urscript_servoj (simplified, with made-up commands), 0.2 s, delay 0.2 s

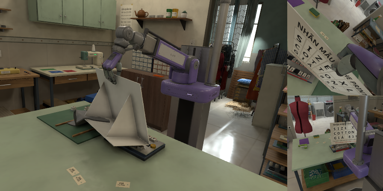R joints 10 106 63 0 -86 -3, 615 -87 314, -29 1 -96, 95 -12 -29, 0, tips 14 41 121, 20 54 121, 3 52 123, -13 50 119, -27 49 106. Torso joints 668. Base. Camera 1302 559 518, -79 -55 -27, -59 81 8
servoj([0.1747, 1.8531, 0.063, -0.0052, -1.4976, -0.0575])
rq_move(255)
set_thumb([0.014, 0.041, 0.121])
set_index([0.020, 0.054, 0.121])
set_middle([0.003, 0.052, 0.123])
set_ring([-0.013, 0.050, 0.119])
set_little([-0.027, 0.049, 0.106])
set_torso([0.668])
set_base([0.000, 0.000, 0.0000])

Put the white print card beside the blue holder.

servoj([0.1788, 1.8268, 0.074, 0.0018, -1.5030, -0.0674])
set_thumb([0.016, 0.073, 0.102])
set_index([0.020, 0.034, 0.113])
set_middle([0.005, 0.041, 0.117])
set_ring([-0.012, 0.047, 0.119])
